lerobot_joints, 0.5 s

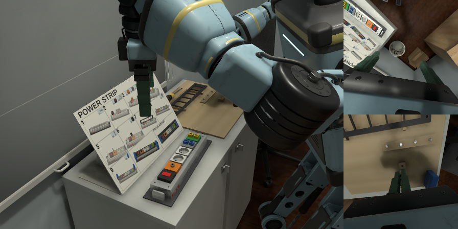R joints 95 107 -109 121 -104 62 42, 233 -529 98, 1 -1 -100, -42 -91 0, 5. L joints 123 40 -75 84 -80 115 -133, 508 263 460, 0 0 -100, 0 100 0, 110. Torso joints 472. Base. Camera 457 838 753, 1 -86 -51, -100 1 -2
{"right_j1.pos": 95.1, "right_j2.pos": 106.8, "right_j3.pos": -109.0, "right_j4.pos": 121.1, "right_j5.pos": -104.5, "right_j6.pos": 61.5, "right_j7.pos": 42.3, "right_grip.pos": 4, "left_j1.pos": 122.8, "left_j2.pos": 40.4, "left_j3.pos": -75.2, "left_j4.pos": 83.8, "left_j5.pos": -80.2, "left_j6.pos": 115.1, "left_j7.pos": -132.8, "left_grip.pos": 100, "t1.pos": 472.5, "forward.pos": 0.0, "left.pos": 0.0, "turn_left.pos": 0.0}

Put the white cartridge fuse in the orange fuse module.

{"right_j1.pos": 93.6, "right_j2.pos": 94.7, "right_j3.pos": -102.6, "right_j4.pos": 130.6, "right_j5.pos": -107.4, "right_j6.pos": 69.5, "right_j7.pos": 46.9, "right_grip.pos": 0, "left_j1.pos": 122.8, "left_j2.pos": 40.4, "left_j3.pos": -75.2, "left_j4.pos": 83.9, "left_j5.pos": -80.1, "left_j6.pos": 115.1, "left_j7.pos": -132.8, "left_grip.pos": 100, "t1.pos": 472.4, "forward.pos": -0.1, "left.pos": 0.0, "turn_left.pos": 0.0}
